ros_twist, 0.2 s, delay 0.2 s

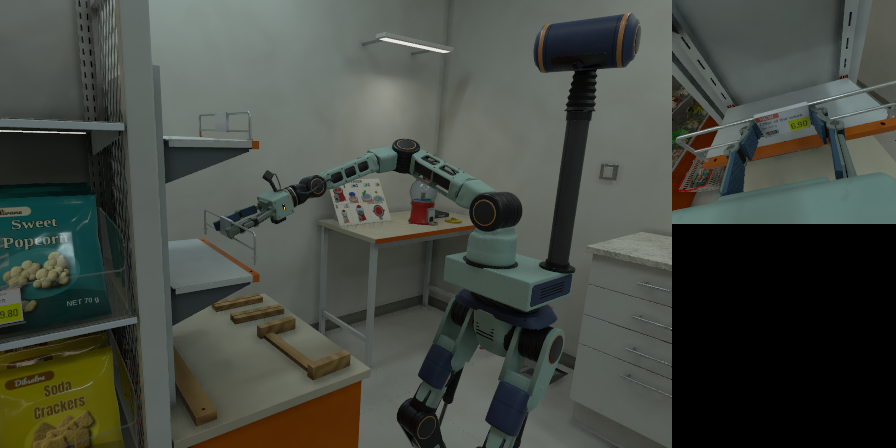R 669 -364 339, 94 1 -34, 1 -100 1, 76. Base. Camera 1068 693 585, -57 -80 -20, -82 57 3

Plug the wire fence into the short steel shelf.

twist: {linear: {x: 0.002, y: 0.001, z: 0.002}, angular: {x: 0.00, y: 0.00, z: 0.00}}
gripper: {position: 0.067}
cmd_vel: {linear: {x: 0.000, y: 0.000}, angular: {z: 0.00}}
